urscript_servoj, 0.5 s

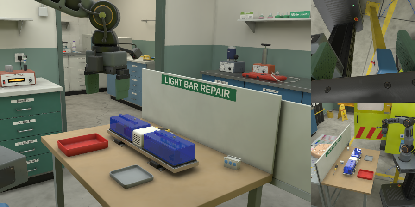R joints 54 5 106 0 69 -54, 290 -316 357, 0 0 -100, 0 -100 0, 94. Torso joints 581. Base. Camera -270 -864 513, 80 56 -23, 58 -82 2
servoj([0.9405, 0.0922, 1.8507, -0.0003, 1.1994, -0.9403])
rq_move(0)
set_torso([0.581])
set_base([0.000, 0.000, 0.0000])

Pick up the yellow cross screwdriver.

servoj([0.9385, 0.0959, 1.8455, -0.0012, 1.2014, -0.9380])
set_base([0.073, -0.003, -0.0902])
